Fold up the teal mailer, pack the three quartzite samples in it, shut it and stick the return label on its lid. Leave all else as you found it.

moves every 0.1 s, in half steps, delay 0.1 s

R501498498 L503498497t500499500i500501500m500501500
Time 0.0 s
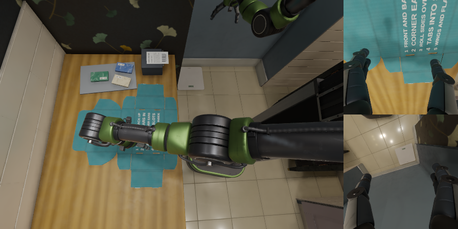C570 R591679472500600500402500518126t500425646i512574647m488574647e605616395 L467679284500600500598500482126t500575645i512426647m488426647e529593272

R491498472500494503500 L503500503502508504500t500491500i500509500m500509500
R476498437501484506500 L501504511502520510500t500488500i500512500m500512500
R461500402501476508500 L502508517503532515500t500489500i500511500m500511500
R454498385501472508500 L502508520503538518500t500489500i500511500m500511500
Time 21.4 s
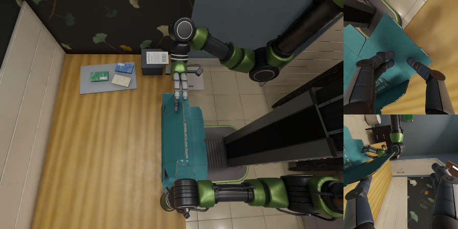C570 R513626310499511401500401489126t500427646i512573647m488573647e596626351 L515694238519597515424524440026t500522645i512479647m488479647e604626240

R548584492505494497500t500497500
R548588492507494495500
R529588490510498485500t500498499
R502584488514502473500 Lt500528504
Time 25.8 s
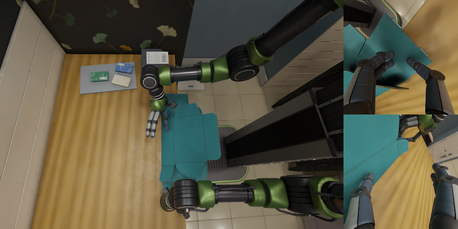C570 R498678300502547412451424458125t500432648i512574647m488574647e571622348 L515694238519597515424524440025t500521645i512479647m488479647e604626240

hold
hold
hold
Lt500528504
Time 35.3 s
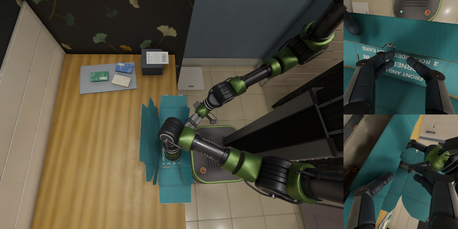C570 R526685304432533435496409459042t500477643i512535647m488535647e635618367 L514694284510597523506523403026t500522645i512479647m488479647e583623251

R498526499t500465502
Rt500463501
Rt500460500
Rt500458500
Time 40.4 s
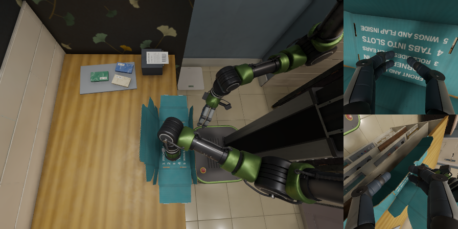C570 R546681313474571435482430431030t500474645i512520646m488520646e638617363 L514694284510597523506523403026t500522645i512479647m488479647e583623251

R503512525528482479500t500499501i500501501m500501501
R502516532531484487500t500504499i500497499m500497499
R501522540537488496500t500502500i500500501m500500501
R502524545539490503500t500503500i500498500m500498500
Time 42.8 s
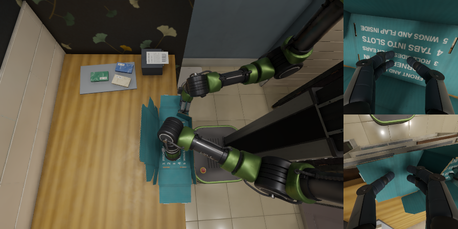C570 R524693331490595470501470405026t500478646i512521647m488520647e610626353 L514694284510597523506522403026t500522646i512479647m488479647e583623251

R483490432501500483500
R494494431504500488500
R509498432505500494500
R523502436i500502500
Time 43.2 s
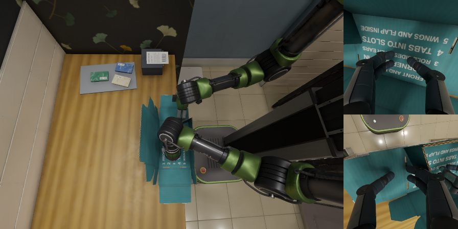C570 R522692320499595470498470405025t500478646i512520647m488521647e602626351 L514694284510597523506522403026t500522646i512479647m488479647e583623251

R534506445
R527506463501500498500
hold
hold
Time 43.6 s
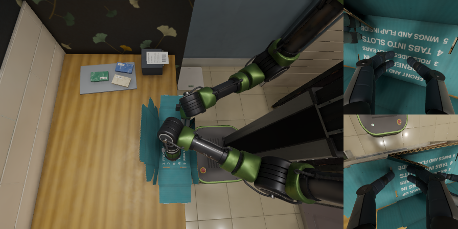C570 R527692312500596471498471404026t500478646i512520646m488521647e602626352 L514694284510597523506523403026t500522645i512479647m488479647e583623251

R500500497500500500500i500502500
R498500499
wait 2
Ri500501501
hold
R498502496
hold
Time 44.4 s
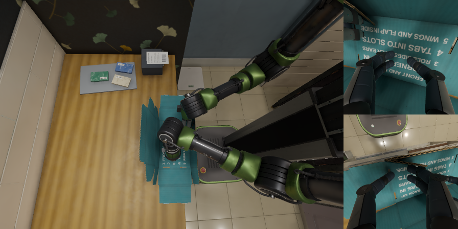C570 R527692311499596471498471404026t500478646i512522647m488521647e602626352 L514694284510597523506523403026t500522645i512479647m488479647e583623251

hold
hold
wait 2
R496496502
R483472515i500500499
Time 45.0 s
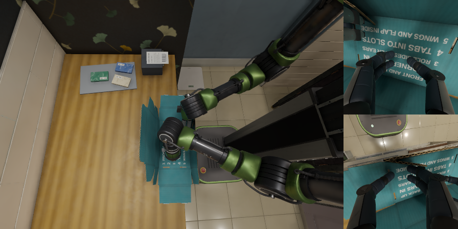C570 R527692311499596471498471404026t500478646i512522647m488521647e602626352 L514694284510597523506523403026t500522645i512479647m488479647e583623251

R470444530499500502500i500499500
R468436543488500508500
R474442548479498516500
R482452545468498520500
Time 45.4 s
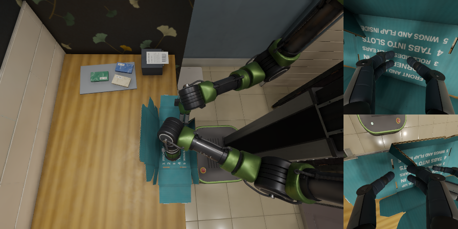C570 R522682318495593463501463407026t500478646i512521647m488521647e604626352 L514694284510597523506523403026t500522645i512479647m488479647e583623251

R488456534462498518500
R492460522459498513500
R497464507457496506500
R513476487456496503500
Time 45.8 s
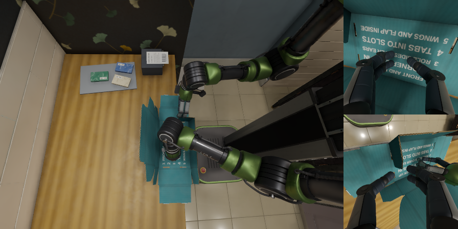C570 R521675322489582444505445417026t500478646i512521647m488521647e612625353 L514694284510597523506523403026t500522645i512479647m488479647e583623251

R529488467458494502500
R544498456459496500500
R545504454460496498500
R525512466471498497500
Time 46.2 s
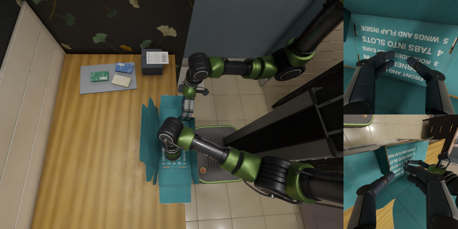C570 R528674314491564424507424435026t500478646i512521647m488521647e619624352 L514694284510597523506523403026t500522645i512479647m488479647e583623251

R499520476
R477524484
R467522484
R460516486
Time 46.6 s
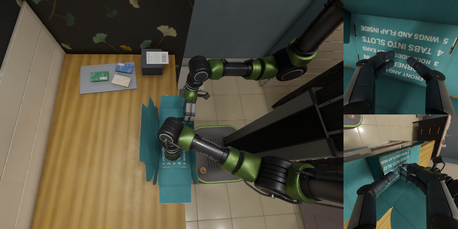C570 R525677311492561421507422438024t500480645i512521647m488521647e617625352 L514694284510597523506523403026t500522645i512479647m488479647e583623251

R457508486
R458494492t500498500
R462482503503500500500
R471482523515500497500
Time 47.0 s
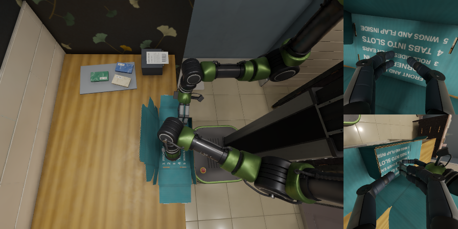C570 R519676311492562422507422438026t500478645i512521647m488521647e610626351 L514694284510597523506523403026t500522645i512479647m488479647e583623251

R482492545528502494500
R489500558538502492500
R494506565543502491500
R493506566544502490500
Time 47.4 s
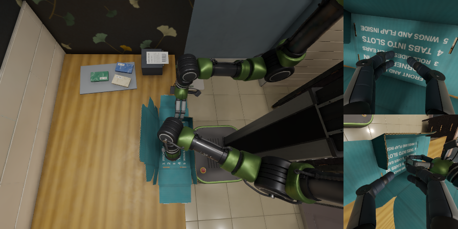C570 R517676320494575434504434425026t500478645i512521647m488521647e607626351 L514694284510597523506523403026t500522645i512479647m488479647e583623251

R493506566544502490500
R493506566544502490500
R490510564543502488500
R467520566530502491500
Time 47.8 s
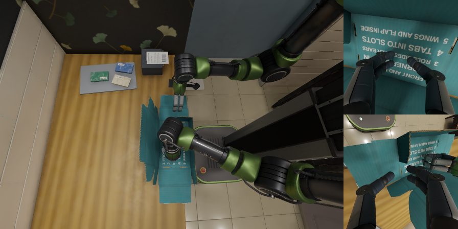C570 R516678333499591458499458409026t500478645i512521647m488521647e602626351 L514694284510597523506523403026t500522645i512479647m488479647e583623251

R445532568
R426542572504500498500
R416544568
R404540548
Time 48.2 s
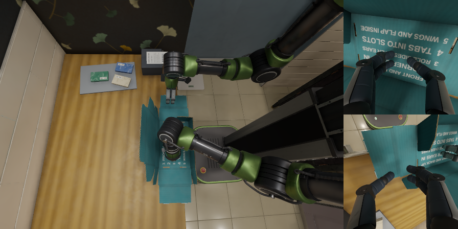C570 R506683343500592461498461408026t500478645i512521647m488521647e591626350 L514694284510597523506523403026t500522645i512479647m488479647e583623251

R395534525
R393530501 Lt500519504
R403528483499500502500
R432530450496500502500
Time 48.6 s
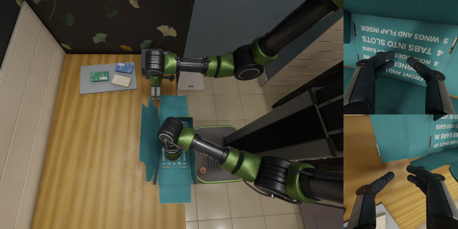C570 R489689346500592461498461408026t500478645i512521647m488521647e574622351 L514694284510597523506522403026t500522645i512479647m488479647e583623251

R468530425493502502500
R510520436495502503500
R545508467
R565498499501500506500
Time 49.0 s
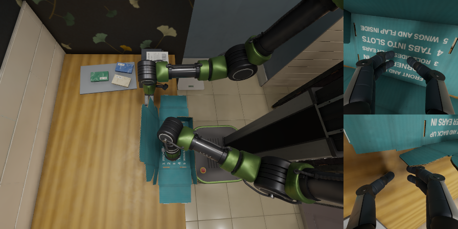C570 R487693336499591458498458409026t500478645i512521647m488521647e573622349 L514694284511597523506522403026t500522645i512479647m488479647e583623251

R572494512499500507500
R575498509500500510500
R575500496501500511500 Lt500520504
R572502478504500511500
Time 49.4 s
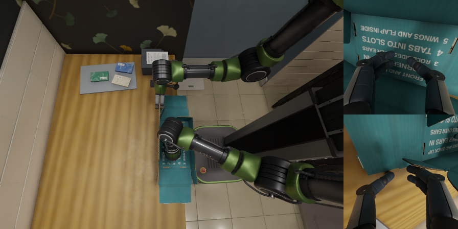C570 R500692338494591458500458409026t500478645i512521647m488521647e588625350 L514694284510597523506522403026t500522645i512479647m488479647e583623251

R564502462504500511500i500501499
R553502448507500511500
R540502438511500512500
R525498431516502515500
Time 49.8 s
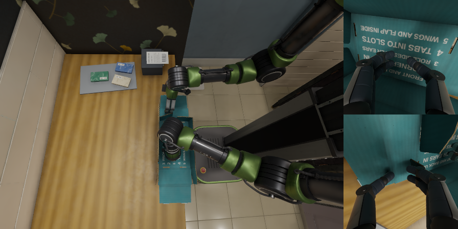C570 R509692330488592462503462408026t500478645i512520646m488521647e601626351 L514694284510597523506522403026t500522645i512479647m488479647e583623251

R512496425517502517500i500501501
R495496424514502514500
R480498427509502508500
R463502431
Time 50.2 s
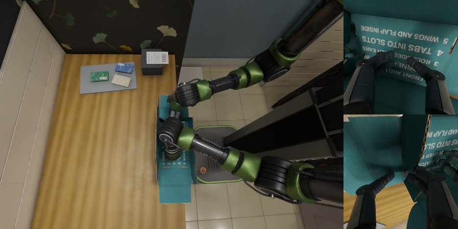C570 R509692317479593471504471404026t500478645i512522647m488520647e601626351 L514694284510597523506522403026t500522645i512479647m488479647e583623251

R455506441
R463506460
hold
hold
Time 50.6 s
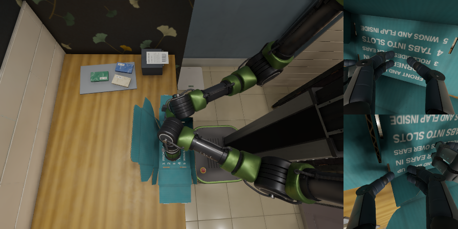C570 R504692311479593471504471404026t500478645i512522647m488520646e593626347 L514694284510597523506523403026t500522645i512479647m488479647e583623251

hold
hold
hold
R502496501m500502500
R514472514
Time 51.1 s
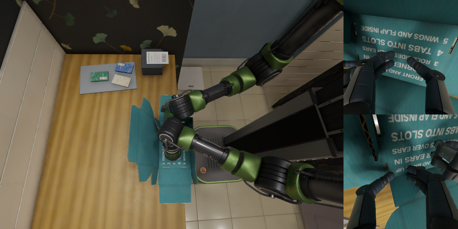C570 R504692311479593471504471404026t500478645i512522647m488520646e593626347 L514694284510597523506523403026t500522645i512479647m488479647e583623251

R527446527498498499500
R533436542489498494500
R529440550477496487500
R520448545467494486500m500499500
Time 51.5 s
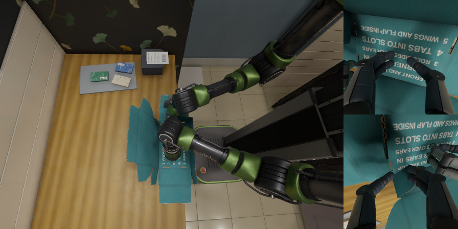C570 R509684316481593468504468405027t500478645i512522647m488522646e600626350 L514694284510597523506523403026t500522645i512479647m488479647e583623251

R514456534462494487500
R505460519458494494500
R499464507456494497500
R483476489457494499500
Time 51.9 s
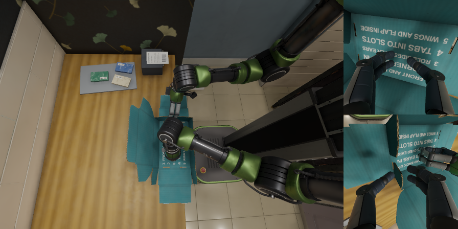C570 R511676321488584447505447415027t500478645i512522647m488521646e603626351 L514694284510597523506523403026t500522645i512479647m488479647e583623251

R466490475457494499500 Lt500521504
R454500465460496498500
R453506462460496498500
R474512469473498499500
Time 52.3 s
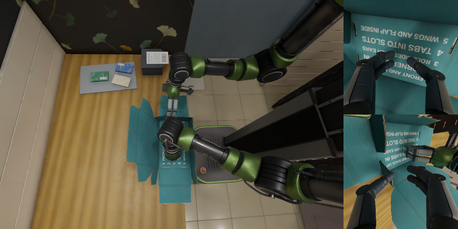C570 R506674316491568428507428431027t500478645i512522647m488521646e597626350 L514694284510597523506523403026t500522645i512479647m488479647e583623251

R496518479
R519522482
R531524481
R535518482500500500500t500497501
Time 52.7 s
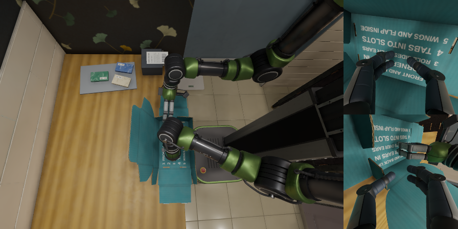C570 R507676312492561421507422438023t500481644i512522647m488521646e598626350 L514694284510597523506523403026t500522645i512479647m488479647e583623251

R535510485
R538494492t500496502
R534482496t500498501
R524482499t500499500
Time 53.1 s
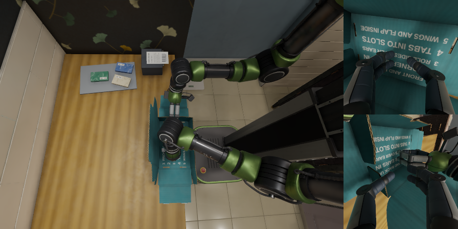C570 R512677311492561421507422438027t500477646i512522647m488521646e604626351 L514694284510597523506523403026t500522645i512479647m488479647e583623251

Rt500501499
hold
R498500499t500501500
hold
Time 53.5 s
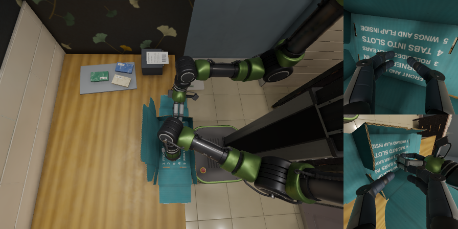C570 R515675311492561421507422438026t500478645i512522647m488521646e606626351 L514694284510597523506523403026t500522645i512479647m488479647e583623251

hold
R505500517513502506500
R508498535527506511500
R512498549537508517500
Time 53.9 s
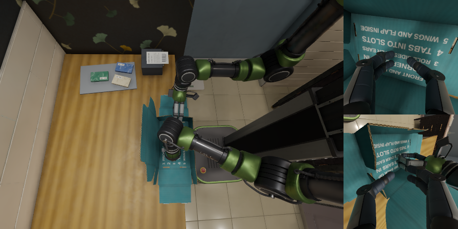C570 R516675313489566425508426433026t500478646i512522647m488521646e608626351 L514694284510597523506523403026t500522645i512479647m488479647e583623251

R514498553540510520500t500501500i500499500
R514498553540510520500
R511498553540510520500
R511498553542510518500
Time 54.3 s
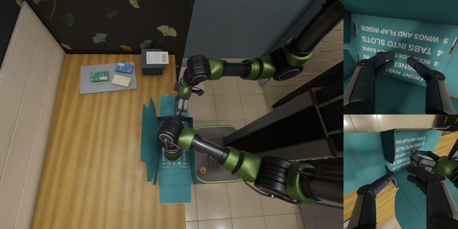C570 R518675324475581446512447416025t500479646i512521647m488521646e617624353 L514694284510597523506523403026t500522645i512479647m488479647e583623251

R511498553542510518500
R511498553542510518500
R514500553540510520500i500499500m500499500
R523508545537512525500
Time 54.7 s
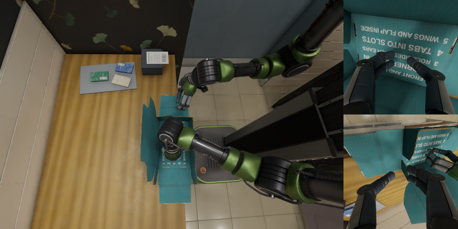C570 R520674334463587468511470405024t500479646i512520647m488520646e624623357 L514694284510597523506523403026t500522645i512479647m488479647e583623251

R532518536530512530500
R543530530522512536500
R551538523518512541500t500501500
R555542519516512541500
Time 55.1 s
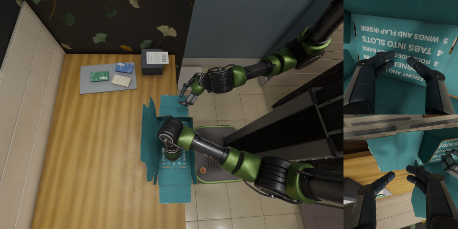C570 R527679340443581483508486401023t500479646i512520647m488520646e635618366 L514694284510597523506523403026t500522645i512479647m488479647e583623251

R555542519514512543500
R555544519514512543500
R553544520513512544500t500501500i500499500
R550546518512512543500t500501500m500499500
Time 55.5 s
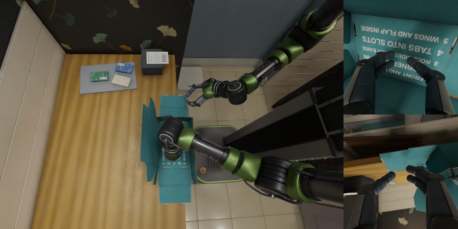C570 R536686343427568493504494400023t500480645i512520647m488520646e634613383 L514694284510597523506523403026t500522646i512479647m488479647e583623251

R545550518511510540500t500499500
R527570511509506528500t500499500 Lt500520504
R506590505
R474594500
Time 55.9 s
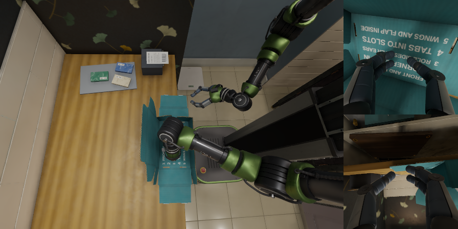C570 R541699346415553499501500400022t500480646i512519647m488519646e620615390 L514694284510597523506522403026t500522646i512479647m488479647e583623251

R452580499
R447530508499500489500
R454482519499498479500
R465450528494494469500
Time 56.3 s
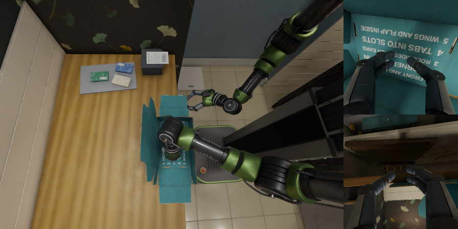C570 R534704347418557499501500400022t500480646i512519647m488519646e626618378 L514694284510597523506523403026t500522646i512479647m488479647e583623251

R469440529489488466500
R471430520488486464500
R471420504488488464500
R472416490488490467500
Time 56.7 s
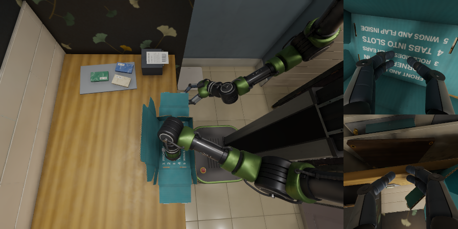C570 R530694351432572490507493400023t500480646i512519647m488519646e641615367 L514694284510597523506523403026t500522646i512479647m488479647e583623251

R473418476488490467500m500499501
R476428460488492470500
R479436447490492474500 Lt500519504
R481442438490494477500
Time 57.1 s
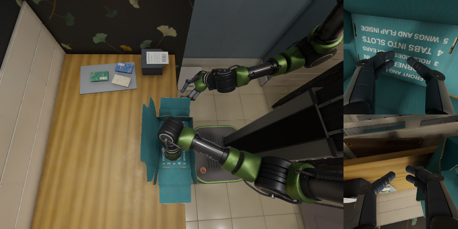C570 R526680344447583482510484402022t500480646i512519647m488518647e639617363 L514694284510597523506523403026t500522646i512479647m488479647e583623251

R481446438492494478500m500501500
R485462455494496485500
R490480474
hold
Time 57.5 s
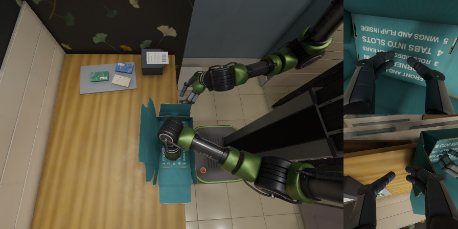C570 R524674337454586478511481402022t500480646i512518647m488519647e632620363 L514694284510597523506522403026t500522646i512479647m488479647e583623251

hold
Ri500501500
hold
R495496491498500493500
R489486476496498486500
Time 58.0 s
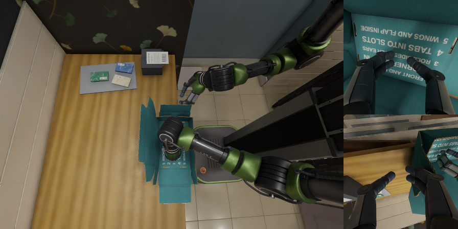C570 R524673336456587477511480403022t500480646i512518646m488519647e632620363 L514694284510597523506522403026t500522646i512479647m488479647e583623251

R483476461492496481500
R481472451490496477500
R480476448490496477500i500502500
R483482445490496477500
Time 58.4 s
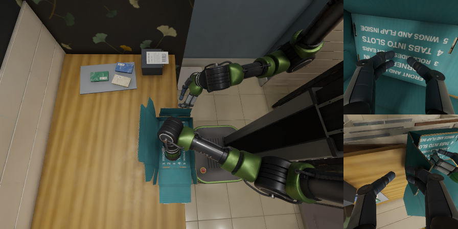C570 R522669329467590472510473404022t500480646i512518646m488519647e622623359 L514694284510597523506522403026t500522646i512479647m488479647e583623251

R487492443489496478500
R491500441492498481500
R493510442497498482500
R494518444504500483500i500502501
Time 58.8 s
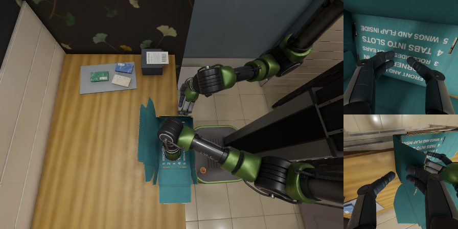C570 R521669320477592468508469405022t500480646i512519646m488519647e613625356 L514694284510597523506522403026t500522646i512479647m488479647e583623251

R495526455509502486500
R496530473510502490500i500502501
R498534490508502493500
R499534502
